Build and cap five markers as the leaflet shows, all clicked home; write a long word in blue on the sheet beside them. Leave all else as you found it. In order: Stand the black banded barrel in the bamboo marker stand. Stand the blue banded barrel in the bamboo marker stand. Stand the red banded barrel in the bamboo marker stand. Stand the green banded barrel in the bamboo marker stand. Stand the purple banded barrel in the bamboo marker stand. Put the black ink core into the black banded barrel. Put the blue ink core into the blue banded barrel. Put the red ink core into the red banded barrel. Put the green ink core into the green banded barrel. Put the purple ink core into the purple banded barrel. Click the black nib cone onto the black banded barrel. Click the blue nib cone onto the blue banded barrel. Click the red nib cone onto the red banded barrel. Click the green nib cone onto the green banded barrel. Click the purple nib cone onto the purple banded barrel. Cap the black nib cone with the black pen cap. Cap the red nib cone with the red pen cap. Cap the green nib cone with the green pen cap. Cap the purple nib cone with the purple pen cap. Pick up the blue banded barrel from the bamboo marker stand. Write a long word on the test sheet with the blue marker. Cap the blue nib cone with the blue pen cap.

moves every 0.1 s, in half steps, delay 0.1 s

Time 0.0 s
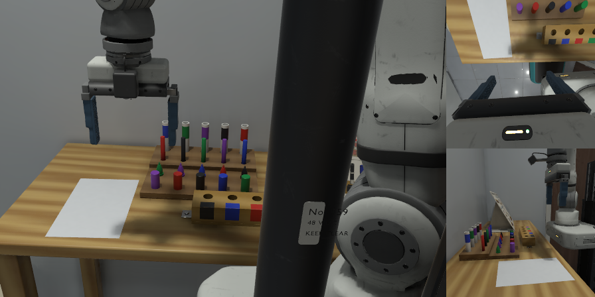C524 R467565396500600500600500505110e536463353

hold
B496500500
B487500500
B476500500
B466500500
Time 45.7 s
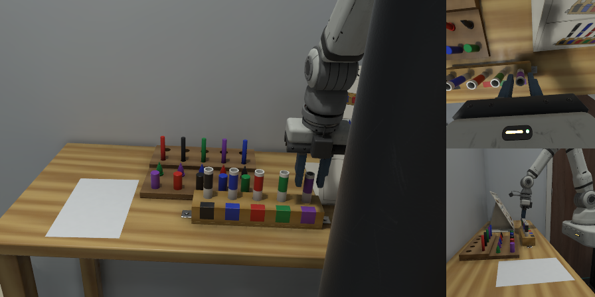C524 R544593418500599512600500499030e549468348

hold
hold
R500476500
R497452503500500500495
R477446515500500500500
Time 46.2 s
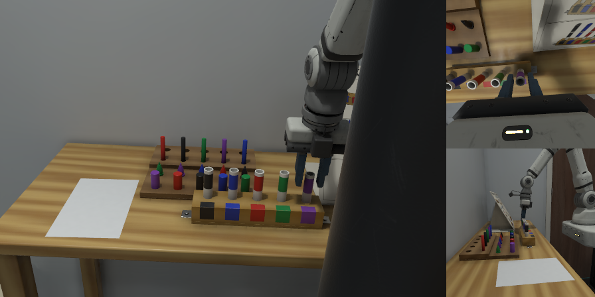C524 R544592419500599512600500499030e549467347

R456458532498500499500
R434478550496500500500
R420492557496500500500
R413500561496500500500
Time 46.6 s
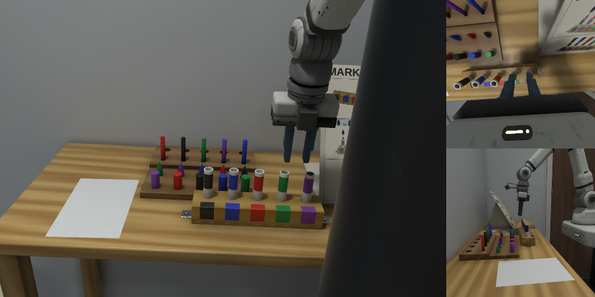C524 R535583425500599511600500500025e547467347

R413502561496500500500
R415502560496500500500
R414500562496500500500
R413500561495500502500
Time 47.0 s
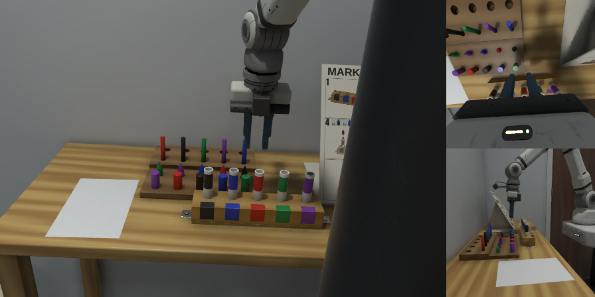C524 R517583438501600507600499499025e538474360

R413502561
R414502562497500501500
R415500560496500500500
R414500562496500500500
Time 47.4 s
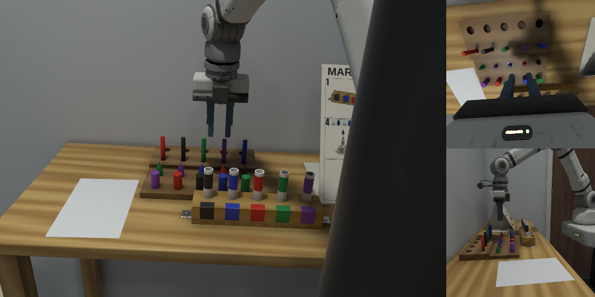C524 R498583451500600503600500499025e529484372

R418504558496500500500
R439516541
R465528525
R485522511
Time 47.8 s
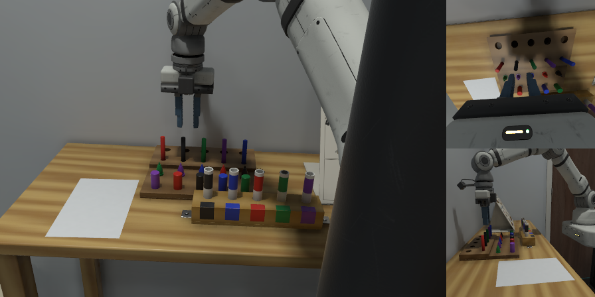C524 R481584463501600500600499499025e519498383

R495512502
R501504498
hold
hold
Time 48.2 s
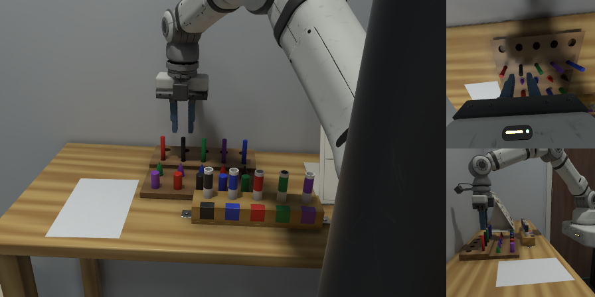C524 R479588464500600500600500499025e518500385

R500500500
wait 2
R500512500
R500526500
R500530500
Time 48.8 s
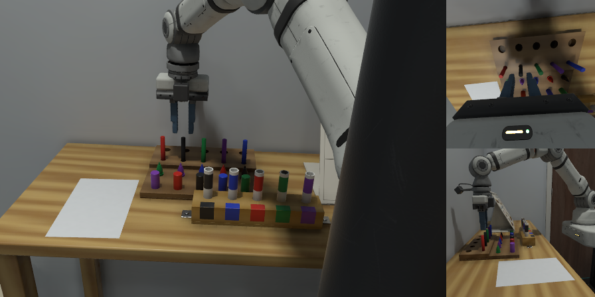C524 R479589464500600500600500499025e518501385

R501526498
R501514498
hold
hold
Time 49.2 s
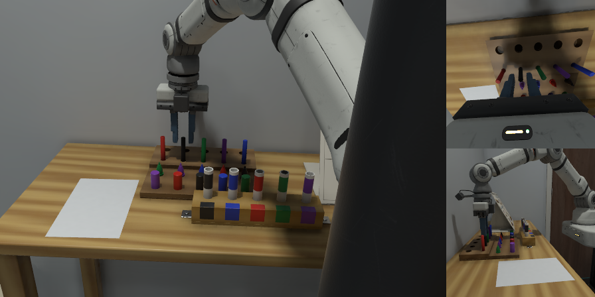C524 R479594464500600500600500499025e517502386

R500500500500500500475
hold
hold
hold
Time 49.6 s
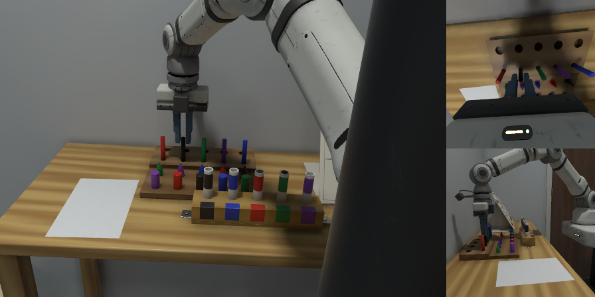C524 R479594464500600500600500499010e517502386

hold
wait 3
R500472500
R502446494
R514434465
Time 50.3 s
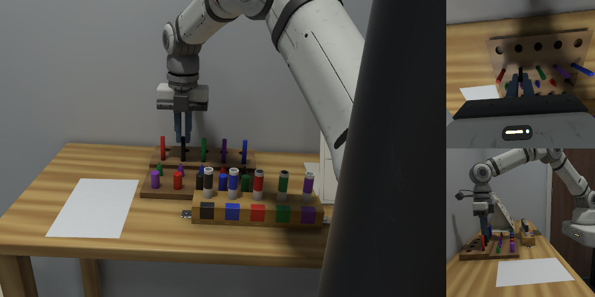C524 R479590464500600500600500499009e518500385

R526440431
R534442410
R536448405
R536450405
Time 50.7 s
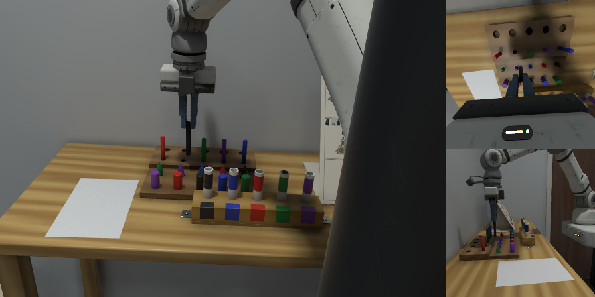C524 R484579452500600501600500499009e522487374

R536450405
R536450405
R535454408
R528476427
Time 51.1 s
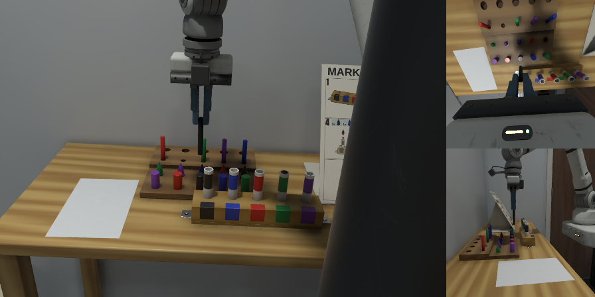C524 R492569431500600501600500499009e531473355

R519498451
R507510477
R501508492
R501504498
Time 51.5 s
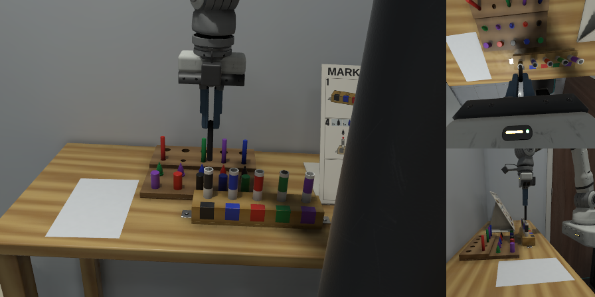C524 R496567420500600500600500499009e535468346

hold
hold
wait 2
R500502500
R499506497
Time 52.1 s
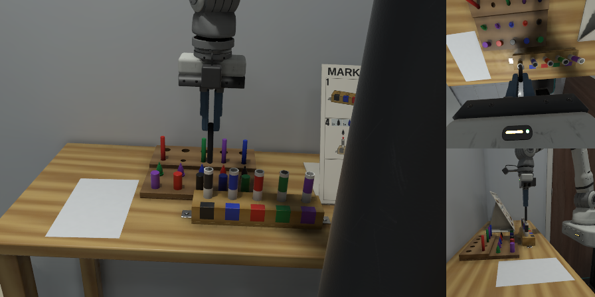C524 R496567420500600500600500499009e535468346

R497510497
R499512497
R501512498
R500510500
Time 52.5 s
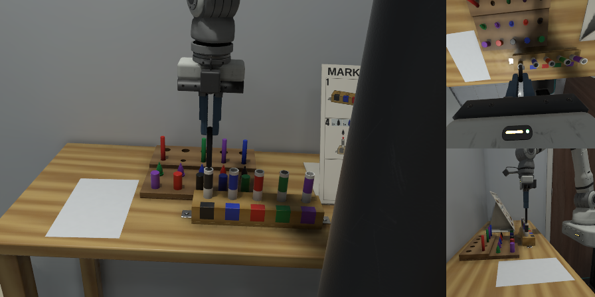C524 R496569419500600500600500499009e535468346

R500510500
R500512500
R500508500
R500504500
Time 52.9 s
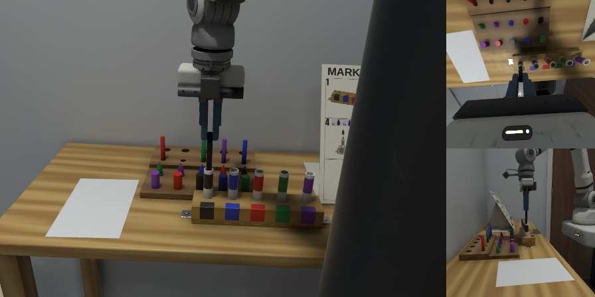C524 R496572419500600500600500499009e534469347

hold
hold
hold
R500518500
R501536498
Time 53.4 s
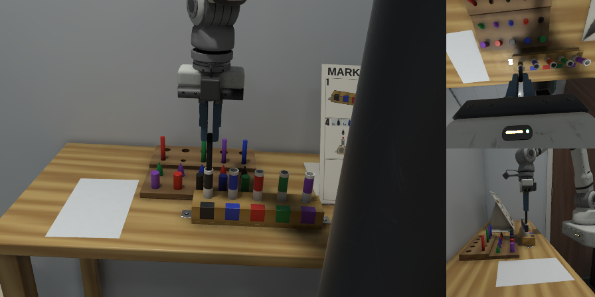C524 R496572419500600500600500499009e534469348

R500548500
R500548500
R500546500
R501538498500500500514
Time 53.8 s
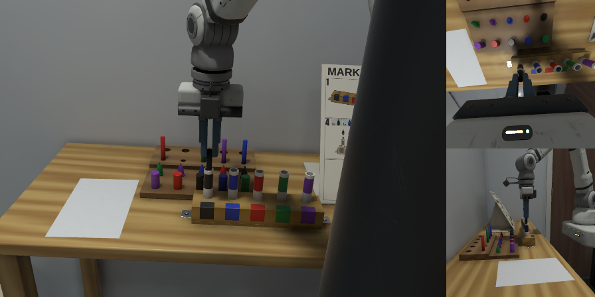C524 R496581419500600500600500499009e532471352

R501522498
hold
R500500500
hold
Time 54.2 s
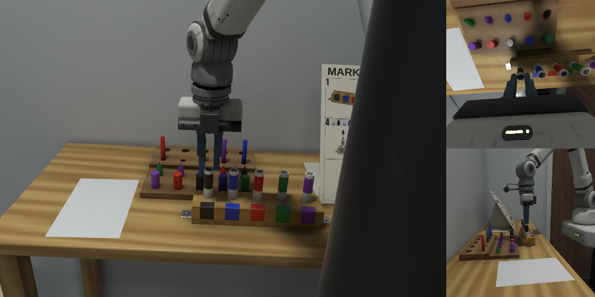C524 R496587419500600500600500499021e531472354

hold
hold
hold
R502482507
R506466517
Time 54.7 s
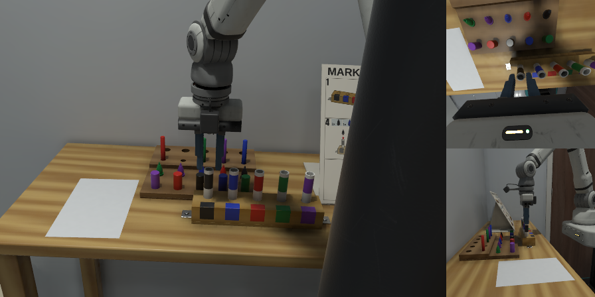C524 R496586419500600500600500499023e531472354

R521474546
R535494577
R541504595
R541504595
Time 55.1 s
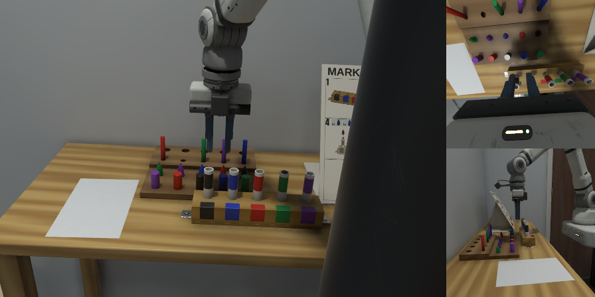C524 R501582432500600500600500499023e532474358

R540502592
R540504592
R540504592
R539506588
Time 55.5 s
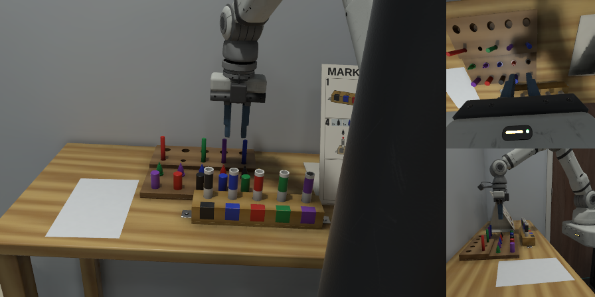C524 R510583452500600499600500499023e534482371

R529518565
R515528538
R505522515
R501512503
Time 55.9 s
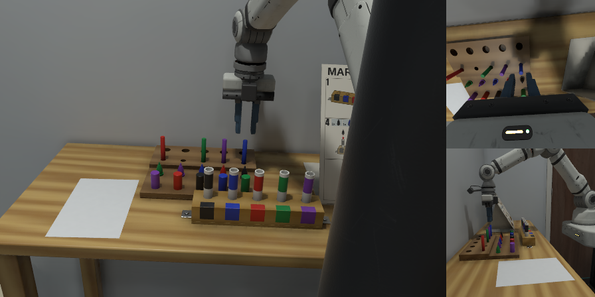C524 R515587464500600500600500499023e535491382

R500504500
R500502500
hold
hold
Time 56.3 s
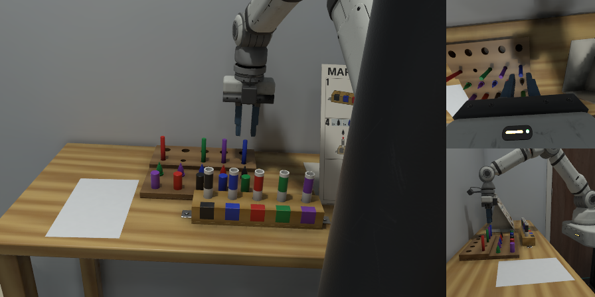C524 R515588464500600500600500499023e535491383

hold
R501512498
R501524498
R500530500
R500526500
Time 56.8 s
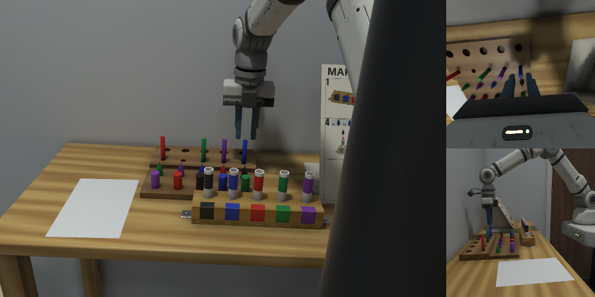C524 R515591464500600500600500499023e535492383

R500514500
hold
hold
R500500500500500500477
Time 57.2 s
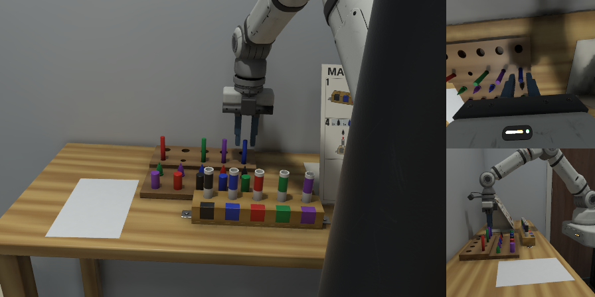C524 R515594464500600500600500499023e535493384

hold
hold
hold
hold
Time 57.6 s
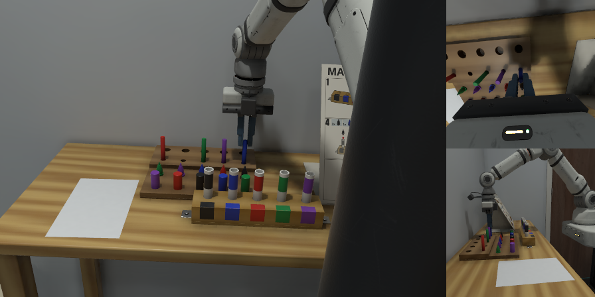C524 R515594464500600500600500499009e535493385

hold
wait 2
R500474500
R500448494
R495436464
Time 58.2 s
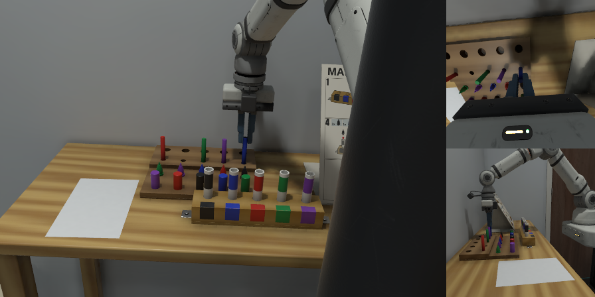C524 R515589464500600500600500499009e535491382

R489440434
R486442413
R485446404
R483448404
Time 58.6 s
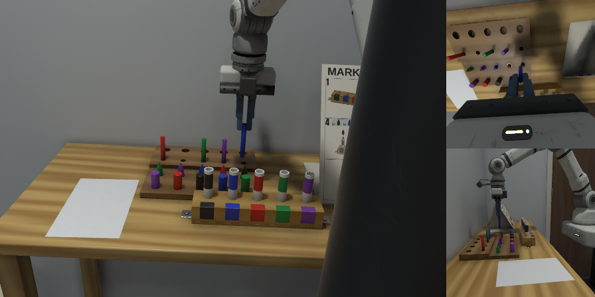C524 R513578449500600501600500499009e536481371

R485450404
R485450404
R484454406
R487474427
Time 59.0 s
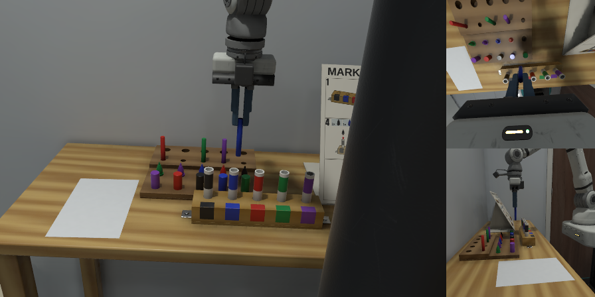C524 R510567429500600501600500499009e538470352

R493498450
R496510477
R498510493
hold
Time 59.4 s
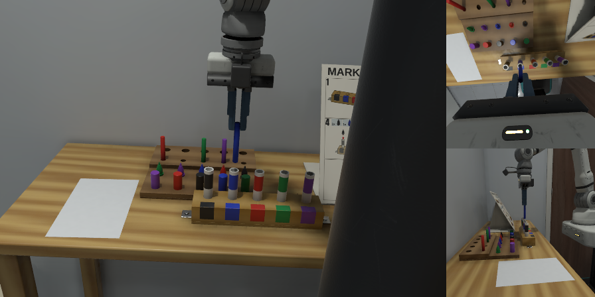C524 R508567420500600500600500499009e540467343

R500502500
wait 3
R500502500
R499506497
R500510496
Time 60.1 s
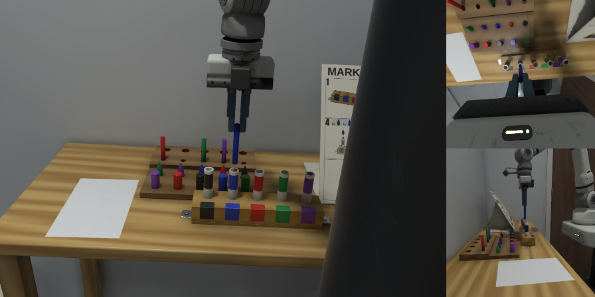C524 R508567420500600500600500499009e540467344

R499510497
R498510499
R500510500
R501510498
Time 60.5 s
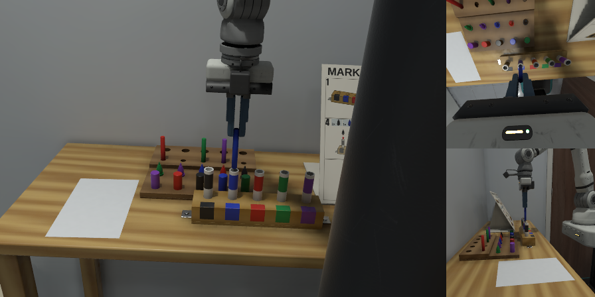C524 R508569419500600500600500499009e539467344

R501510498
R500508500
hold
hold
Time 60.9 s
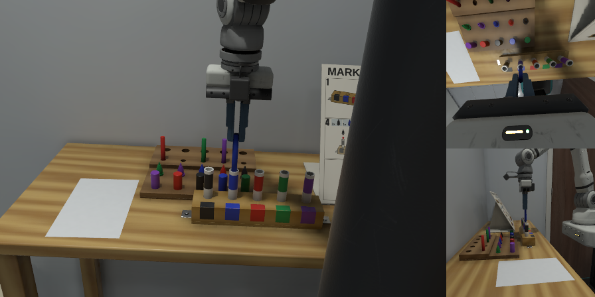C524 R508572419500600500600500499009e539467345

hold
R500518500
R500538500
R500550500
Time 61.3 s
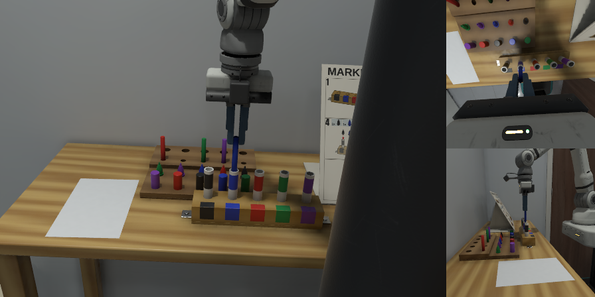C524 R508574419500600500600500499009e539468346

R500550500
R501544498
R501538498500500500514
R500522500
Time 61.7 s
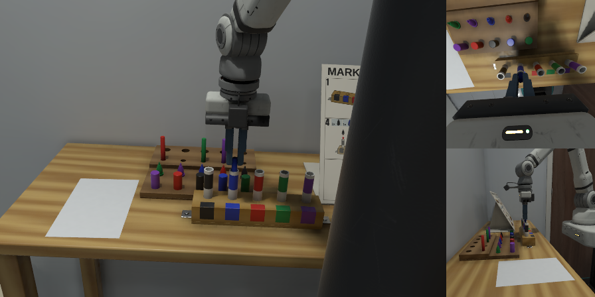C524 R508585419500600500600500499009e537470351

R500508500
hold
hold
hold
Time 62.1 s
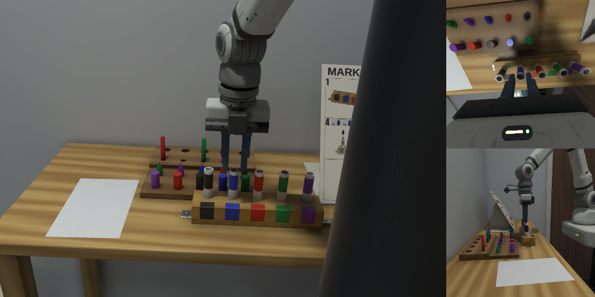C524 R508587419500600500600500499023e536471352

R495480507
R485466516
R463476540
R444494562
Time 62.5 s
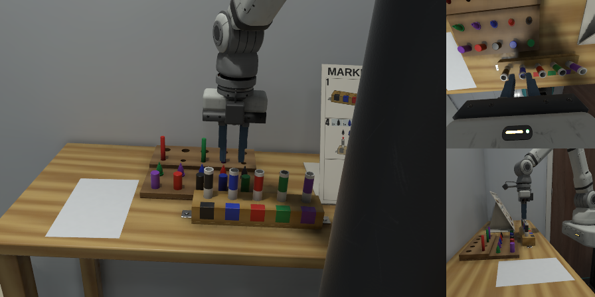C524 R506582421500600500600500499023e536470352

R432504577
R430504578
R432502577
R432504577
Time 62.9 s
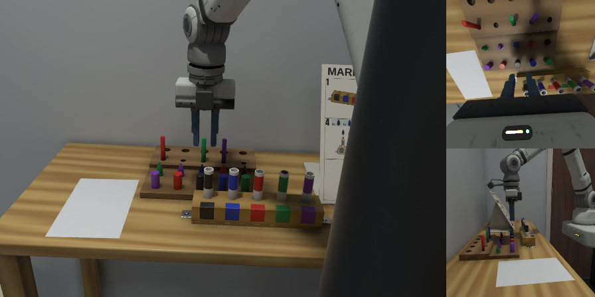C524 R489582440501600499600499499023e526481367

R432504577
R430504578
R432502577
R436506572
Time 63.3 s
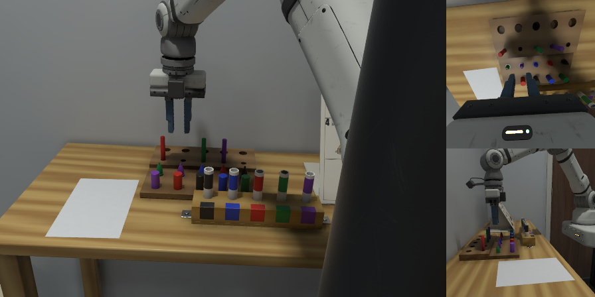C524 R476583454501600499600499499023e519491377

R452518552
R471530532
R489522513
R499512504
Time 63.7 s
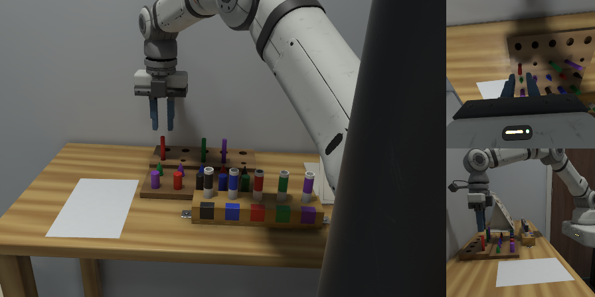C524 R467587464501600499600499499023e512506386

hold
R500502500
hold
hold
hold
